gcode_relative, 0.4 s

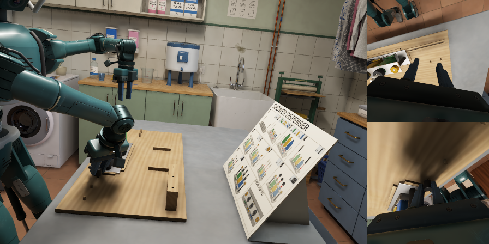R 391 -177 39, -34 35 -87, -72 -69 0, 19. L 391 244 184, 0 0 -100, 46 89 0, 44. Base. Camera 590 -981 426, 5 96 -26, 99 -2 10

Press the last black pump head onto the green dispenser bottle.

T1 G91 G1 X0.3 Y-0.2 Z78.4 A0.0 B0.0 C0.0 S0.1
